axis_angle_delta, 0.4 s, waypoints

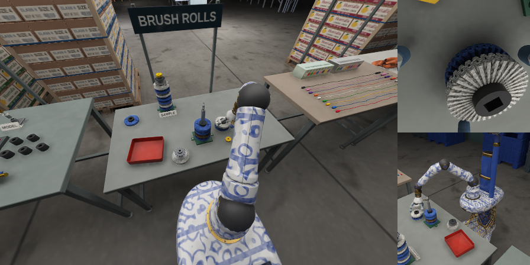R 569 -245 42, 24 13 -96, 85 46 27, 133, tips 0 -74 146, 65 37 146, -64 38 147. Base. Head -17 50. Camera 14 129 724, 61 -18 -77, -29 -96 0

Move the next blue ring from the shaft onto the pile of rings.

position: -0.7 1.2 8.1; rotation: 0.40 -0.73 0.55 2.4; gripper: 13.3; thumb: 0.0 0.1 0.0; index: -0.1 0.0 0.0; middle: 0.0 0.0 0.0
base: 0.0 0.0 0.0
head: 0.1 0.0
